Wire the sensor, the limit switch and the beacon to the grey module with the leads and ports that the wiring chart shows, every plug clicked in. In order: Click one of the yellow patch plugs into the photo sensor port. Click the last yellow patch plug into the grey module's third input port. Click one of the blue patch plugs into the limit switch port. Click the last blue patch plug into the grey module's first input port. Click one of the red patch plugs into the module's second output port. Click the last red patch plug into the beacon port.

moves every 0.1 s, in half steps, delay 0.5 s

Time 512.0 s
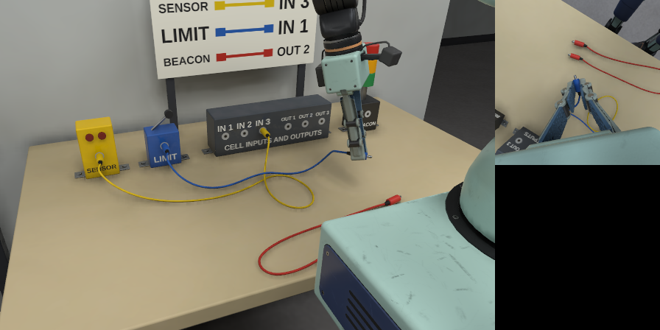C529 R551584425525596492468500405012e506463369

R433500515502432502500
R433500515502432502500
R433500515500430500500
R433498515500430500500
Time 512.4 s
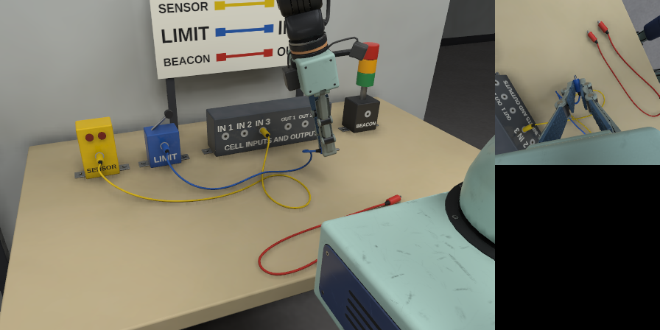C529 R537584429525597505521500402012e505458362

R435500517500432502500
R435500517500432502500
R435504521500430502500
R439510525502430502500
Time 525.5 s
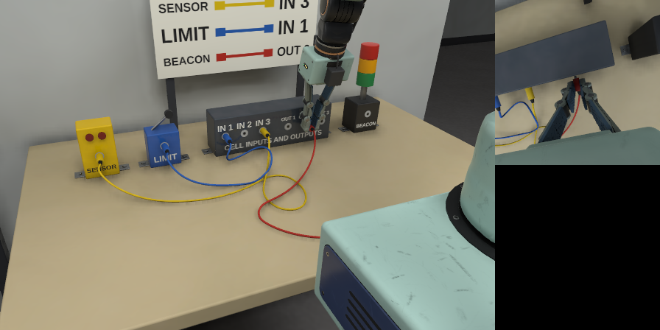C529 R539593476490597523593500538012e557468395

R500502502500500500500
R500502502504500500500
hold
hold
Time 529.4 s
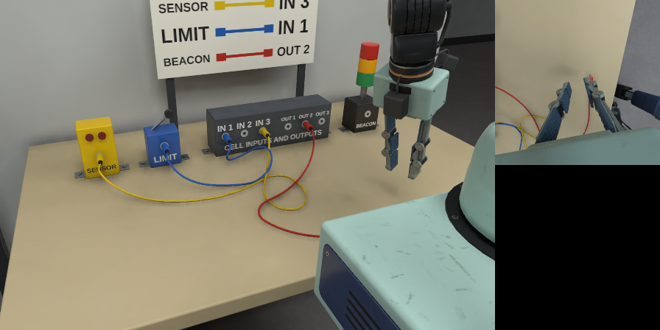C529 R573587412519596518569500428032e543439367

hold
hold
R498516502
R498534502
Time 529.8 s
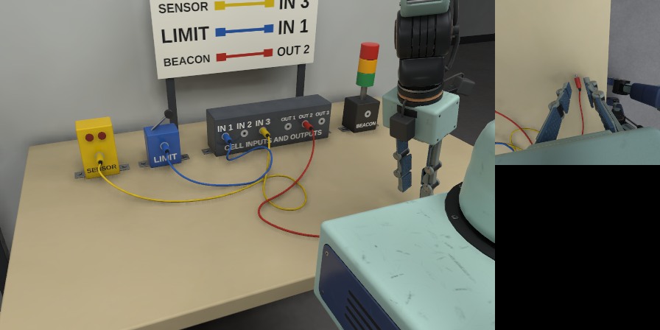C529 R576593406521597515560500420032e543443372

R498538502
R498534502500498502500
R498528500
R500520500
R500510500
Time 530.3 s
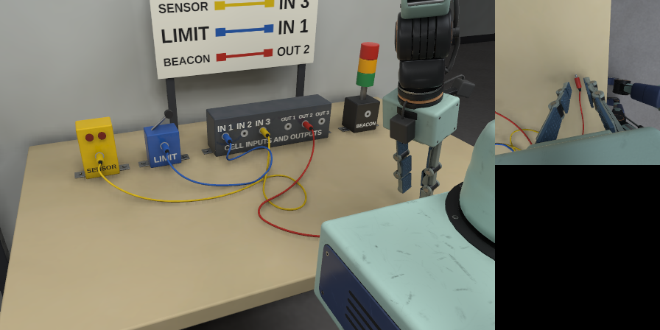C529 R576595406521597515560500420032e543444374

hold
hold
R500502500500500500468
hold
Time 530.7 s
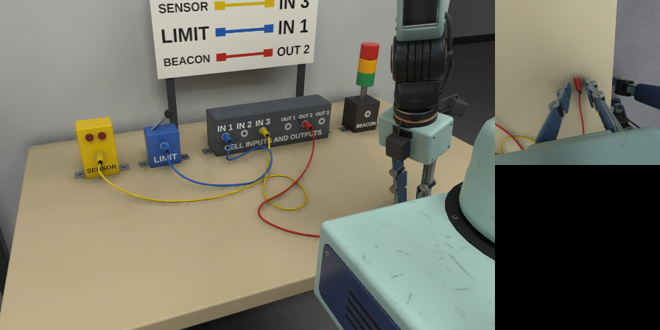C529 R576603406520597515560500420032e546450380

hold
R498502502
hold
hold
hold
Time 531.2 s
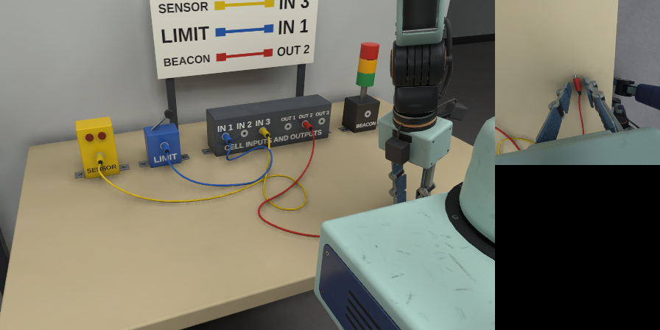C529 R576604406520597515560500420031e546451381

hold
R500488500
R500464500500496500500
R502438508500486500500
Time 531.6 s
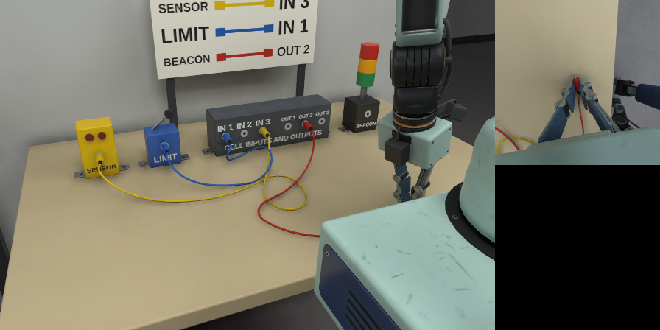C529 R575604406520597515560500420013e546451381

R505424518500472500500
R508430546500460500500
R514446583500452498500
R519468609500448498500
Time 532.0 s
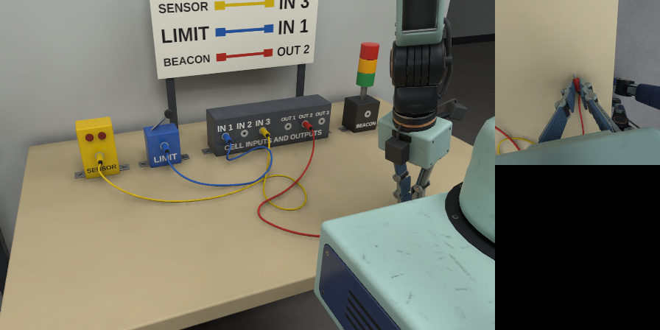C529 R575603406520597515560500420012e546450380

R522486623500444500500
R522498623500444502500
R522500625502444502500
R522500625504446502500
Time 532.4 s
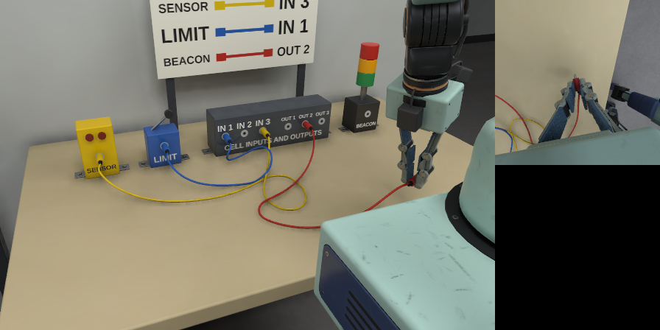C529 R576588411517597520575501434012e550439369

R520502625504446502500
R514508623504446500500
R504520616504448500500
R493528602504456500500
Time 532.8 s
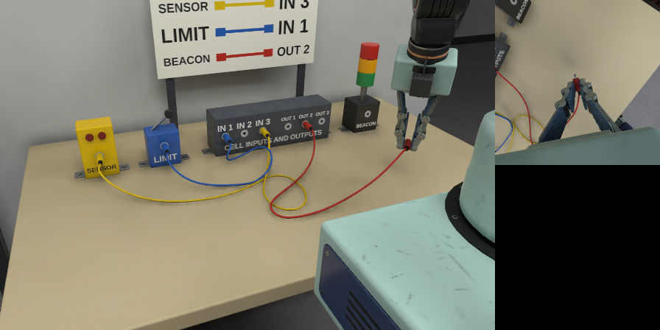C529 R581584436508597523595499470012e565442374

R486534583504466502500
R483536563502480500500
R484532545502492500500
R485520527
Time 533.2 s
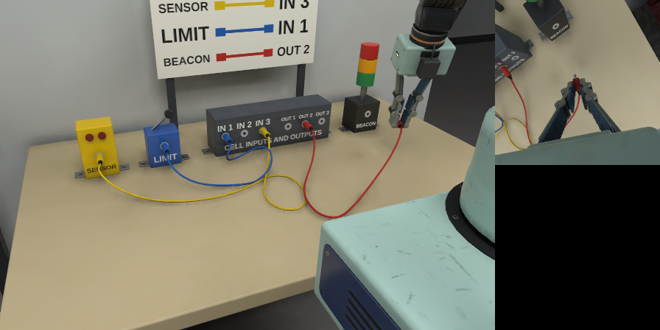C529 R585584464498597524599500511012e582456383

R491510512
hold
hold
hold
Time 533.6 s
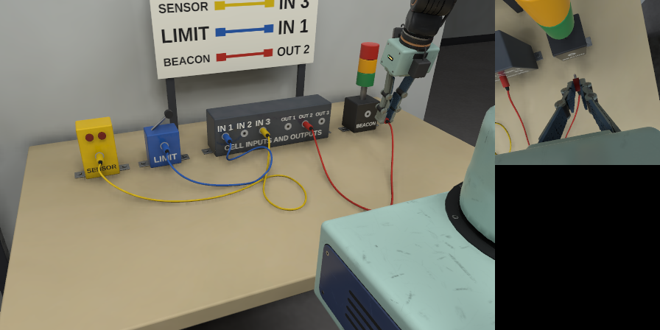C529 R583591482491597523593500536012e587474393

hold
R500500502
R502500506
R502500510
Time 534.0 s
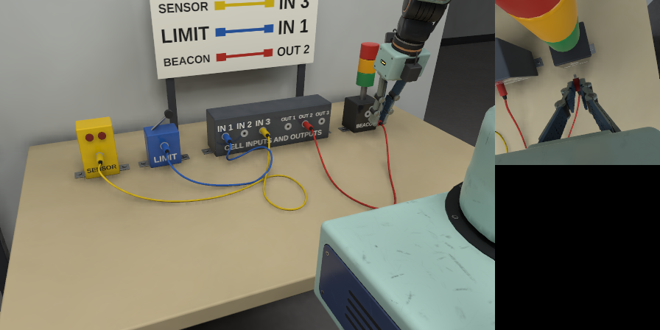C529 R581594486490597524593500537012e586478395

R499500512
R499498512
R499498512
R497500512
R497502512
R498500510
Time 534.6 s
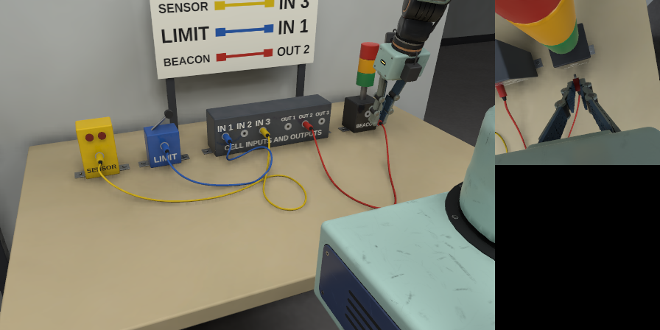C529 R582594487490597524593500537012e586480396

R498498510
R496500510
R495502512
R493502514
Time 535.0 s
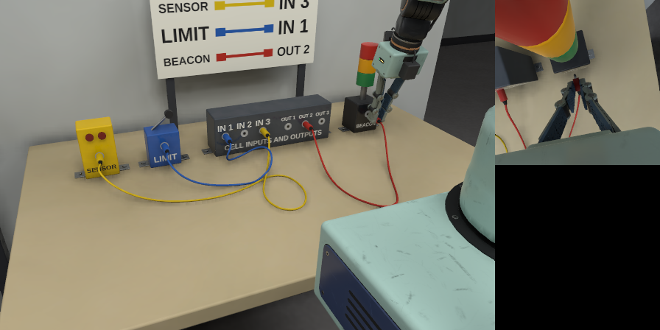C529 R581594490490597524593500537012e585482397

R493502514
R493502518
R491502520
R491502522
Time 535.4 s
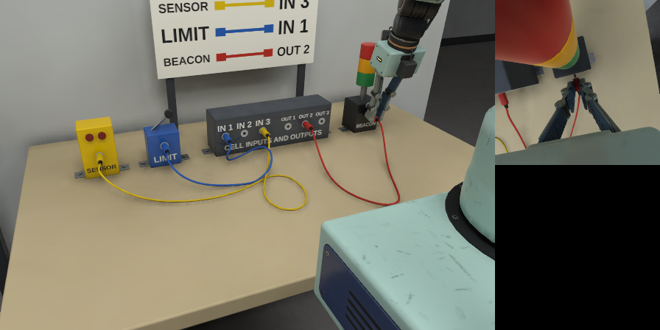C529 R581593492490597524593500537012e584484398

R491502520
R500502502500500500500
R500502502502500500500
hold
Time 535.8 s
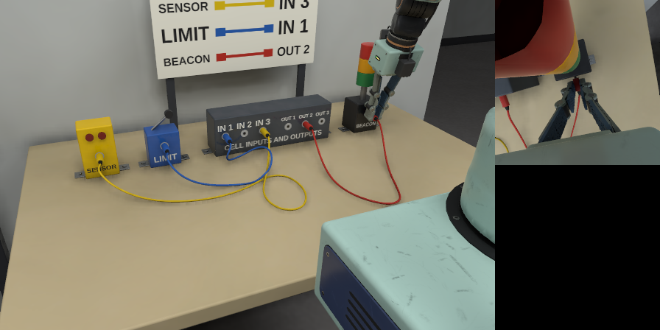C529 R580593493490597523593500537012e583486399

R498502502
hold
hold
R498502500502500502500
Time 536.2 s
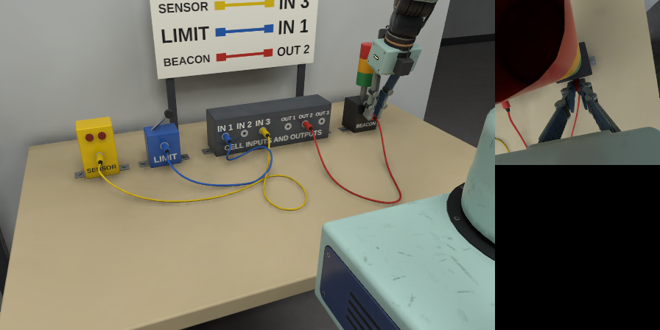C529 R580593494491597522593500537012e583488399

R500502498
R500502498502500500500
hold
hold
R500502498498500500540
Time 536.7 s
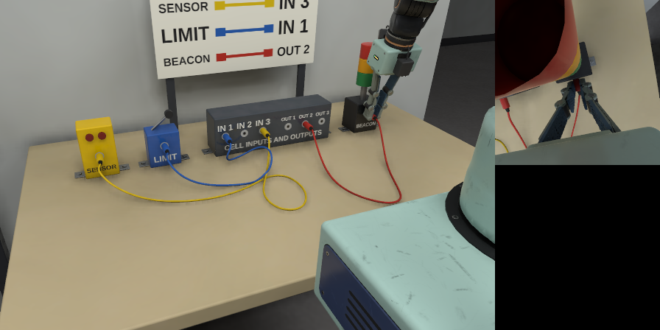C529 R580593494491597523593500537012e583487399

R500502498498500500540
R500502498500500500540
R500500500500500500540
hold
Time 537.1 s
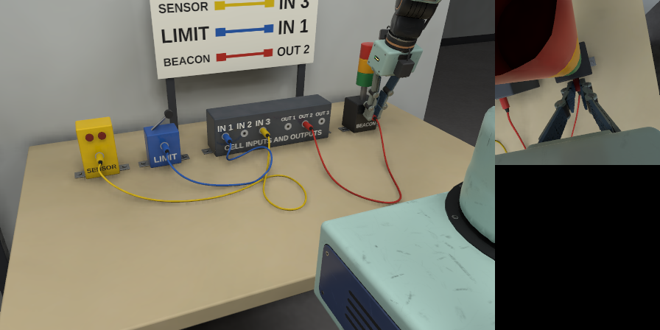C529 R580593494490596525593500537012e584485399

hold
hold
hold
R500496500
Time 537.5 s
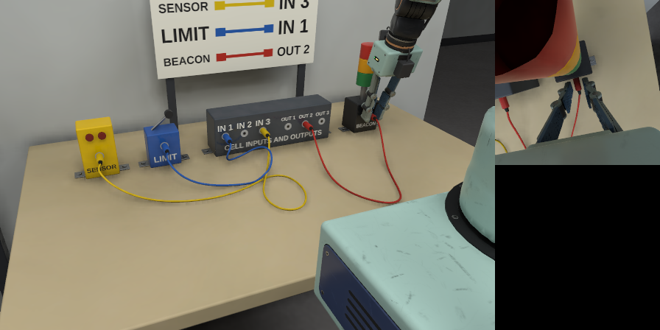C529 R580594493490597524593500537031e583486399

R504482490
R509464476
R514448465
R518438455
R523432445
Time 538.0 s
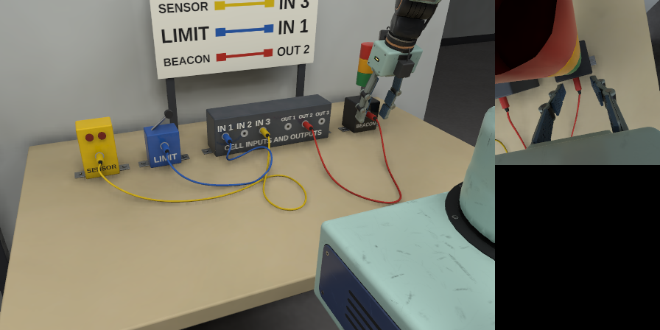C529 R580594493490597524593500537060e583486399

R527430433
R530434427
R529442429
R525452439
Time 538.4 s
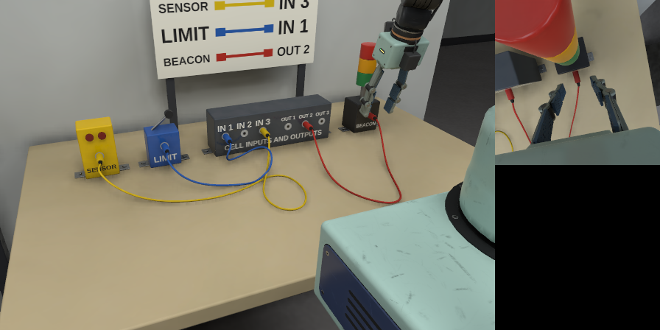C529 R582587489491597524593500537060e585477395

R521460447
R516468459
R513476471
R507488484
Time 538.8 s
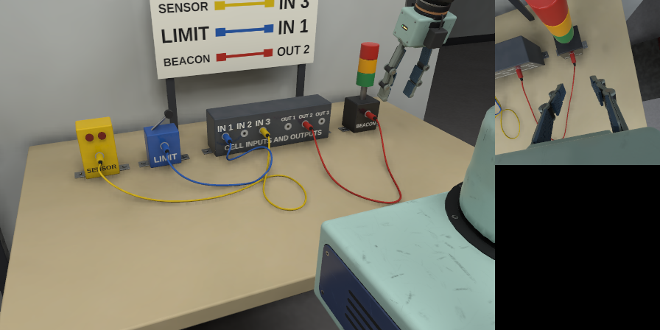C529 R588572475491596525593499537059e589458383

hold
hold
hold
hold
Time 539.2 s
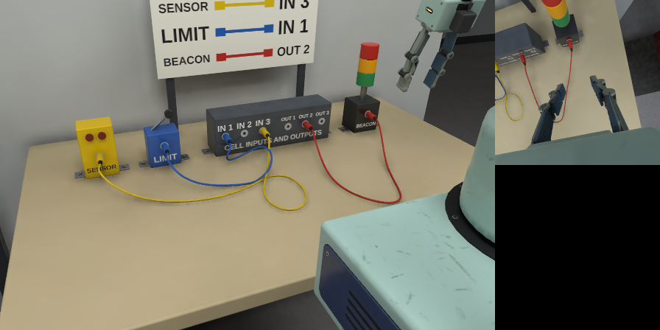C529 R592563463491596525593500537059e591448372

hold
hold
hold
hold
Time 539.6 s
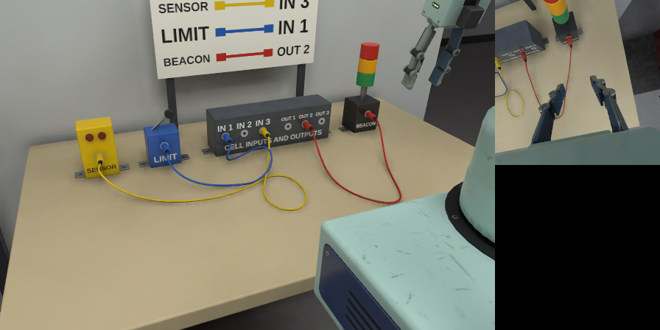C529 R593561461490597524593500537059e591446371

hold
hold
hold
hold
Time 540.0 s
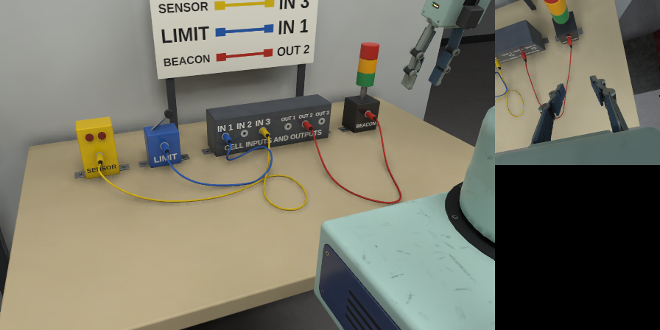C529 R593561461490597524593500537059e591446371

hold
hold
hold
hold
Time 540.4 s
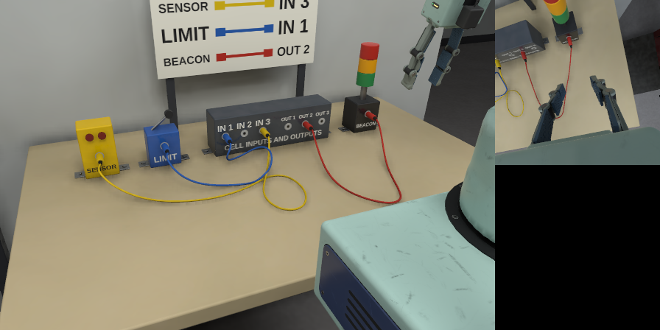C529 R593561461490597524593500537059e591446371

done
